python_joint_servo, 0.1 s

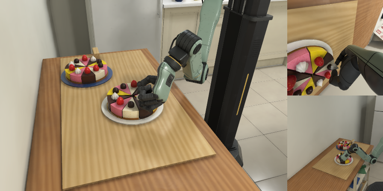R joints -50 28 111 -26 -100 -77, 561 363 95, 76 -44 -49, 13 83 -54, 9, tips 22 35 128, 24 74 131, 8 53 83, -14 50 73. Torso joints 542. Base. Camera 753 1066 579, -25 -80 -55, -96 29 1
arm.servo_j([-0.881, 0.485, 1.936, -0.456, -1.747, -1.347])
arm.gripper.move(0.009)
arm.move_thumb(0.022, 0.035, 0.128)
arm.move_index(0.024, 0.074, 0.131)
arm.move_middle(0.008, 0.053, 0.083)
arm.move_ring(-0.014, 0.050, 0.073)
torso.move(0.542)
base.move(0.000, 0.000, 0.000)

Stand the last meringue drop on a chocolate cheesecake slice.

arm.servo_j([-0.780, 0.406, 2.069, -0.192, -1.692, -1.200])
arm.gripper.move(0.006)
arm.move_thumb(0.022, 0.037, 0.127)
arm.move_index(0.024, 0.071, 0.130)
